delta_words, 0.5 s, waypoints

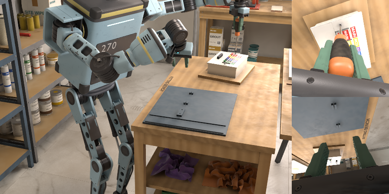R 142 576 1557, 14 83 54, -97 0 25, 44. L 517 587 2161, 1 100 -1, 51 -1 -86, 29. Base. Camera 1678, 0 43 90, 100 1 0

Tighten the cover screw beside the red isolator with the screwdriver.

R near 1 L right 0 ccw 62 close 29 B500500500
